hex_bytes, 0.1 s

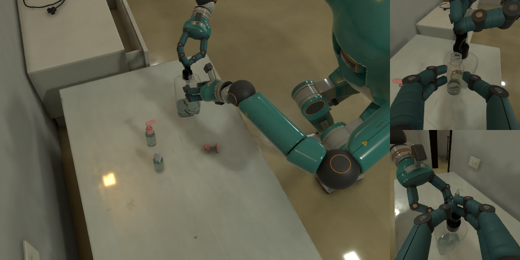R -22 788 826, -25 35 -90, -96 -18 20, 0, tips 0 -4 145, 12 4 146, -12 6 146. L 0 853 775, -52 59 62, 80 9 59, 25, tips 0 21 145, 12 -21 146, -12 -21 146. Camera 1455, 0 81 58, 100 0 0

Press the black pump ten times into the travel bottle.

85C80F7DA800800800FFF800800800800800800800800800800800800800800800EBC800800800800800800800800800
